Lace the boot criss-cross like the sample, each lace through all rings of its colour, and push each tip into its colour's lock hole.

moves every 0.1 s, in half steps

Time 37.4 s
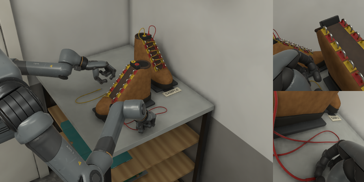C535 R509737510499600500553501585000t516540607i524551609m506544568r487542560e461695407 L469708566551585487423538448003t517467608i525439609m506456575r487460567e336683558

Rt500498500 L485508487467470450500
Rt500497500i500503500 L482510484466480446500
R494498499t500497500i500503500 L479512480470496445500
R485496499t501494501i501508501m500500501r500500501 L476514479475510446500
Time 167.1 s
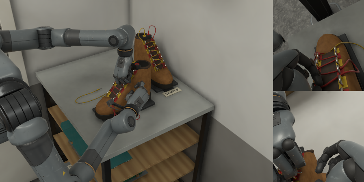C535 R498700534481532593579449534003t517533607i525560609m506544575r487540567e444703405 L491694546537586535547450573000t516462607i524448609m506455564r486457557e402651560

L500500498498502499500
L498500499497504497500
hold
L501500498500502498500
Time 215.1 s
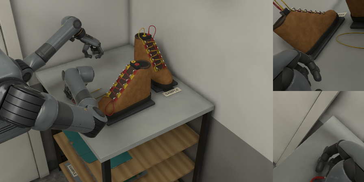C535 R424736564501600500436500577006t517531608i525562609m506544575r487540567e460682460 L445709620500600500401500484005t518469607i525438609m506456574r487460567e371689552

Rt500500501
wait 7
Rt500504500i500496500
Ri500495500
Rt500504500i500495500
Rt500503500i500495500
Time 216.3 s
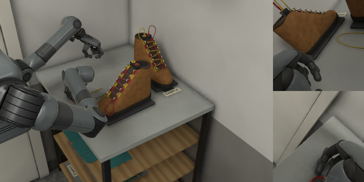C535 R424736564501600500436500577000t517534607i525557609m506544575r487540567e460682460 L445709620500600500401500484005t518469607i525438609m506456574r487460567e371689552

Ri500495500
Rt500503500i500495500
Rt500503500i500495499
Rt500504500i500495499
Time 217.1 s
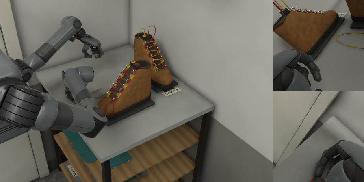C535 R424737564500600500436500577000t517536607i524551609m506544574r487540565e460682460 L445709620500600500401500484005t518469607i525438609m506456574r487460567e371689552

Rm500500497r500500497
R500502500t502507497m500500497r500500497
Rt502508497m500500497r500500497
Rm500500497r500500497
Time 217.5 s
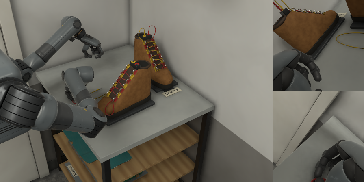C535 R424736564501600500436500577000t516537607i524550609m506544570r487540562e460682460 L445709620500600500401500484005t518469607i525438609m506456574r487460567e371689552

hold
Rm500500497r500501497
hold
Rm500500497r500501498
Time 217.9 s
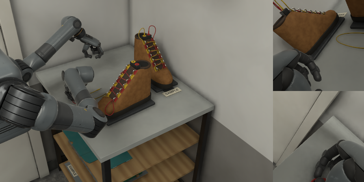C535 R424736564501600500436500577000t516537607i524550610m506544566r487541558e460682460 L445709620500600500401500484005t518469607i525438609m506456574r487460567e371689552

hold
hold
R500498500m500501499r500501499
R500492500500502500500
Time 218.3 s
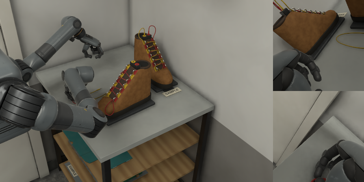C535 R424736564501600500436500577000t516537607i524550610m506544564r487542557e461682460 L445709620500600500401500484005t518469607i525438609m506456574r487460567e371689552

R502482501502506500500
R506456501507516496500
R510428500510530491500
R514408499514544490500
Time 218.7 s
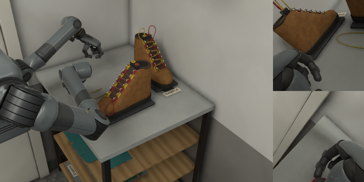C535 R426727564504600504446499584000t516537608i524550610m506545564r486542556e463682456 L445709620500600500401500484005t518469607i525438609m506456574r487460567e371689552

R518396498518556489500
R522394497521562493500e509502485
R524398498523564494500e518486498
R531408499524564496500e518482506
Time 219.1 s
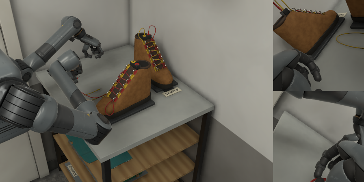C535 R430704564514598516488485598000t516537608i524550610m506545564r486542556e465683453 L445709620500600500401500484005t518469607i525438609m506456574r487460567e371689552

R536414497524562498500e517476512
R547426497527562500500e509484510
R557434496531560501500
R566448494533558500500
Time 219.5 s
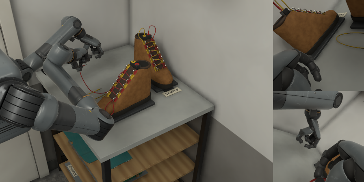C535 R441687564523593529533465588000t516537608i524550610m506545564r486542556e467680455 L445709620500600500401500484005t518469607i525438609m506456574r487460567e371689552

R576462492537556499500
R583476492543552500500e498516482
R586488491547548499500e500516475
R590498490551542498500e491526465
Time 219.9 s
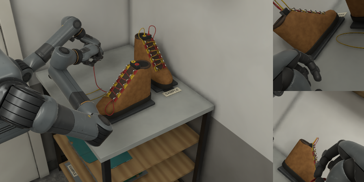C535 R456680563535583543559445558000t516537608i524550610m506545564r486542556e465684451 L445709620500600500401500484005t518469607i525438609m506456574r487460567e371689552

R590506488555538497500
R585512485552530495500
R581514484547522497500
R571514481533514498500
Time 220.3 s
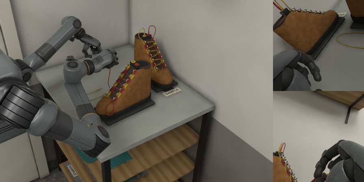C535 R478680560550559563568428512000t516537608i524550610m506545564r486542556e464689443 L445709620500600500401500484005t518469607i525438609m506456574r487460567e371689552

R560510475518508498500
R551506473e521494468
R544504477e522492472
R534506486e514494482
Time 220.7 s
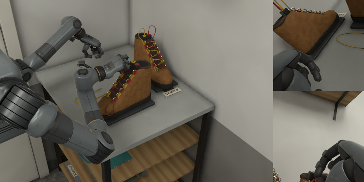C535 R490681555553553566568427504000t516537608i524550610m506545564r486542556e468688436 L445709620500600500401500484005t518469607i525438609m506456574r487460567e371689552

R522506497
R513504501
R505502503
hold
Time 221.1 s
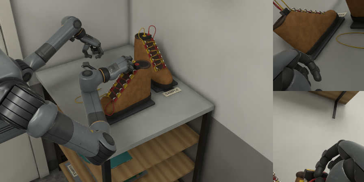C535 R493683555553553566568427504000t516537608i524550610m506545564r486542556e469688435 L445709620500600500401500484005t518469607i525438609m506456574r487460567e371689552

hold
hold
hold
hold
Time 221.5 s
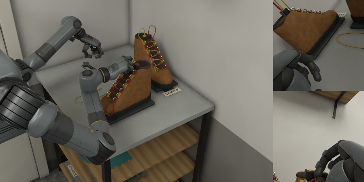C535 R493682555553553566568427504000t516537608i524550610m506545564r486542556e469688435 L445709620500600500401500484005t518469607i525438609m506456574r487460567e371689552

hold
hold
hold
hold
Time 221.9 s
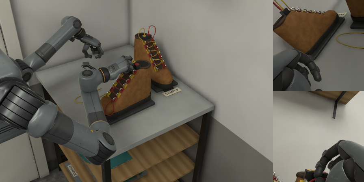C535 R493682555553553566568427504000t516537608i524550610m506545564r486542556e469688435 L445709620500600500401500484005t518469607i525438609m506456574r487460567e371689552

hold
hold
hold
hold
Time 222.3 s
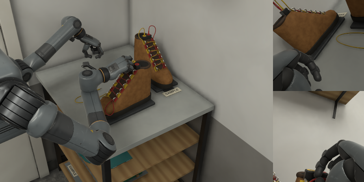C535 R493682555553553566568427504000t516537608i524550610m506545564r486542556e469688435 L445709620500600500401500484005t518469607i525438609m506456574r487460567e371689552

hold
hold
R500502502
R503504503
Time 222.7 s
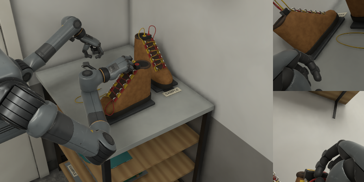C535 R493683555553553566568427504000t516537608i524550610m506545564r486542556e469688435 L445709620500600500401500484005t518469607i525438609m506456574r487460567e371689552

R503506503500502500500
R503506503
R500506502
R498506499
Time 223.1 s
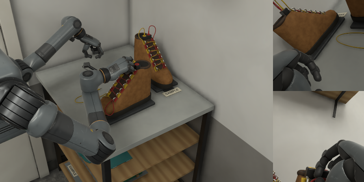C535 R493684556554553565568427504000t516537608i524550610m506545564r486542556e469688436 L445709620500600500401500484005t518469607i525438609m506456574r487460567e371689552

R495506497
R497506497
R500508500
hold
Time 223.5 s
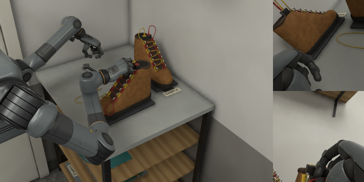C535 R493686555554553565568427504000t516537608i524550610m506545564r486542556e468688435 L445709620500600500401500484005t518469607i525438609m506456574r487460567e371689552

R502504500
R502502500504504499500
R505500497508510500500
R507498496514514499500
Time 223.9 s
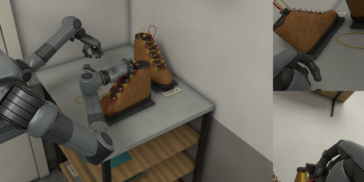C535 R494686555556551565568427499000t516537608i524550610m506545564r486542556e467689436 L445709620500600500401500484005t518469607i525438609m506456574r487460567e371689552

R509498494514514499500
R506500492508508500500
R508500492504504501500
R508500492
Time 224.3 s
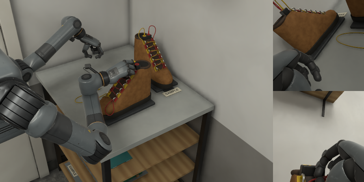C535 R496686554560546565568427489000t516537608i524550610m506545564r486542556e466690437 L445709620500600500401500484005t518469607i525438609m506456574r487460567e371689552

R508500490500502502500
R506502492499504502500
R506502492497506503500
R506500492
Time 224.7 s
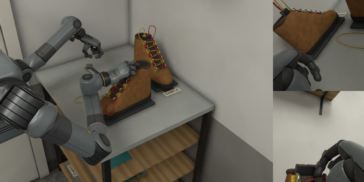C535 R497686552561548563569428488000t516537608i524550610m506545564r486542556e465690437 L445709620500600500401500484005t518469607i525438609m506456574r487460567e371689552

R506500492
hold
hold
hold
Ri499492495
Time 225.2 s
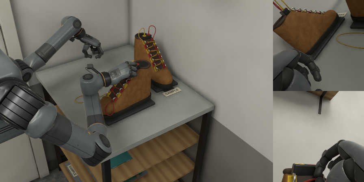C535 R498686551562548562569428488000t516537608i524550610m506545564r486542556e466691436 L445709620500600500401500484005t518469607i525438609m506456574r487460567e371689552

Rt502506497i500494495m500500501r500500501
Rt501502498i500500497m500499505r500499505
Rt501498500i501506499m500501507r500498508
Rt501497501i501507500m500500509r500500507
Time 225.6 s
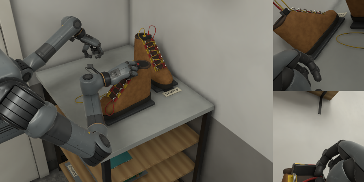C535 R498686551562548562569428488000t517537607i525554608m506545570r487541563e466691436 L445709620500600500401500484005t518469607i525438609m506456574r487460567e371689552

R502500500t501497501i501507500r500499505
Rt500497501m500499504
R500500500i500503500r500499502 L500500500
R498498499i500501501
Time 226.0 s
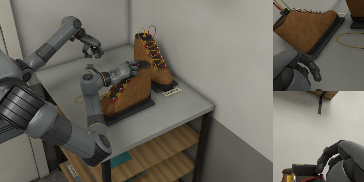C535 R498686551562548562569428488002t517534608i525560608m506544575r487540567e466691436 L445709620500600500401500484005t518469607i525438609m506456574r487460567e371689552

R495496495498498500500t500499500i500499501
R492492494498494499500e511494487
R491488490493488498500i500499500
R497488486489482497500t500501500
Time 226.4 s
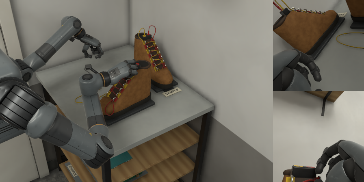C535 R496684549558550564568427495002t517533608i525559609m506544575r487540567e468690433 L445709620500600500401500484005t518469607i525438609m506456574r487460567e371689552

R503492487486478495500
R507496486485474496500
R509500487483472496500
R512502489482472494500
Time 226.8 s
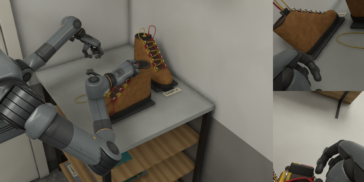C535 R498684547547557568564426518000t517534608i525559609m506544575r487540567e474686423 L445709620500600500401500484005t518469607i525438609m506456574r487460567e371689552

R514504490484474494500
R513506495486476495500e529466466
R512508499489482497500
R511510502491486498500
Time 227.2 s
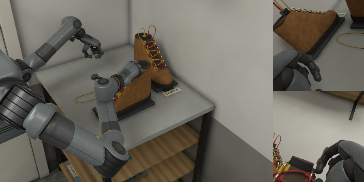C535 R500686546539562568557426535000t517534608i525559609m506544575r487540567e480679415 L445709620500600500401500484005t518469607i525438609m506456574r487460567e371689552

R507508502494490499500
R504504501
hold
hold
hold
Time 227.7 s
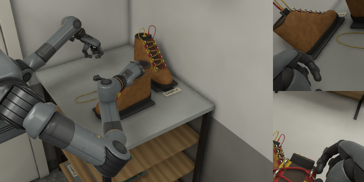C535 R501687546536563568556427538000t517534608i525559609m506544575r487540567e481678414 L445709620500600500401500484005t518469607i525438609m506456574r487460567e371689552

R500500502503496503500
R500502502506492507500
R504502499509488510500
R504502499511484512500
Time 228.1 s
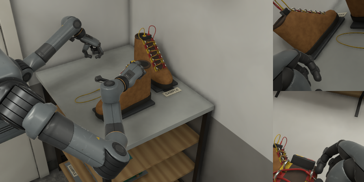C535 R501687546527562574558428539000t517534608i525559609m506544575r487540567e480678413 L445709620500600500401500484005t518469607i525438609m506456574r487460567e371689552

R502504501512482514500
R504504501512484514500
R502502501509486512500
R500502502506490509500e497502495
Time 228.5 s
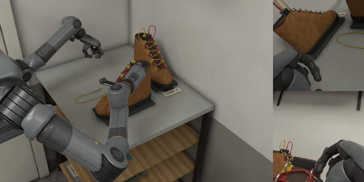C535 R501688547513558580560431540000t517534608i525559609m506544575r487540567e479679410 L445709620500600500401500484005t518469607i525438609m506456574r487460567e371689552

R502502501
R502504501500498502500
R500504502
hold
